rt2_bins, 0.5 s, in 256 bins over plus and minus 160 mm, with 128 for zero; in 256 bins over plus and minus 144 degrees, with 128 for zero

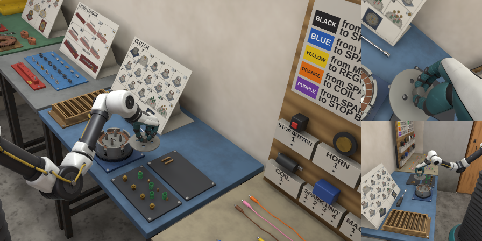R 521 -455 991, 0 0 -100, 83 -56 0, 12, tips 15 33 124, 24 60 125, 6 59 125, -10 42 56, -22 42 51. Base. Camera -544 -845 1852, 80 20 -57, 28 -96 7

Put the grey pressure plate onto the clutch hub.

0 142 212 130 128 128 128 255 128 128 128 128 128 128 128 128 128 128 128 128 128 128 128 128 128 128
